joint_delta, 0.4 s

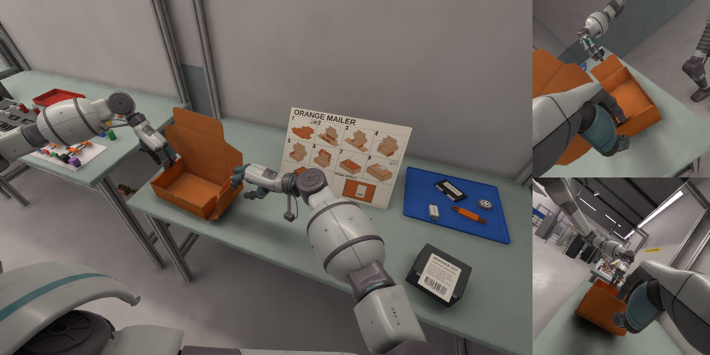R joints 76 66 -56 109 143 -46 -77, 623 -162 150, 8 61 -79, 10 78 62, 28, tips 21 34 153, 30 82 154, 5 82 154. L joints 91 56 -62 99 108 -75 -61, 679 226 100, 1 -2 -100, 11 99 -2, 29, tips 21 -34 153, 30 -83 154, 6 -83 154. Torso joints 409. Base. Camera 133 -469 772, 65 29 -71, 38 -92 -3

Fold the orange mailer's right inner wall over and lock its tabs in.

R417444535464544510403515t500493500i500507500m500507500 L498494490491489495499507t500500500i500504499m499481506 T499 B500500500
